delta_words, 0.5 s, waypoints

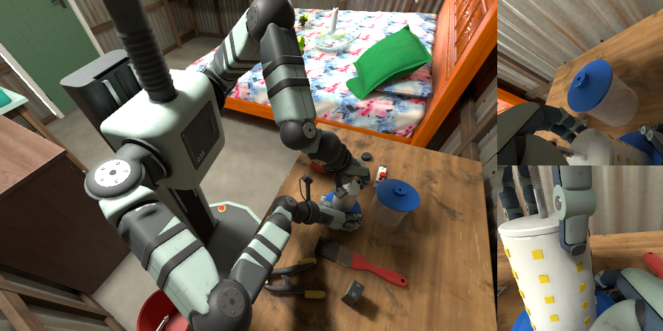R 218 605 341, 57 57 60, 73 0 -69, 81, tips 14 -22 98, 19 91 103, 4 95 103, -10 93 100. L 218 506 346, 0 100 1, -96 1 -28, 53, tips 11 -5 104, 20 -71 105, 4 -70 105, -9 -36 47. Base. Camera 1398, -8 75 66, 99 10 0

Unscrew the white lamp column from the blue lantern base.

R left 1 down 4 away 2 tipaway 0t492518505i498480504m500484503r501490503 L near 1 cw 23 open 17t502507500i500490500m501490500r500501504 B500500500
